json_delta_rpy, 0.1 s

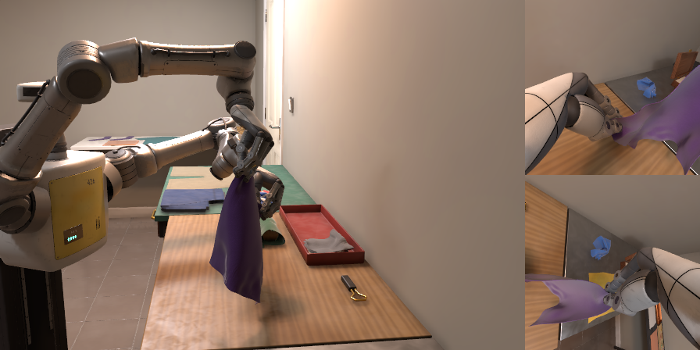R 638 -93 354, -23 -43 -88, 95 -28 -12, 0, tips 18 49 133, 26 56 136, 3 48 134, -12 51 131. L 630 69 223, 5 -73 -68, -100 -7 1, 0, tips 18 -45 135, 26 -55 136, 9 -52 136, -11 -52 132. Base. Camera 997 -1060 571, -30 93 -21, 95 31 1

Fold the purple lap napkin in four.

{"right": {"position": {"x": -2.2, "y": 0.2, "z": -3.3}, "rotation": {"roll": 2.1, "pitch": -0.9, "yaw": 1.3}}, "left": {"position": {"x": -0.8, "y": 5.7, "z": 4.2}, "rotation": {"roll": 2.6, "pitch": -0.2, "yaw": -0.3}}}
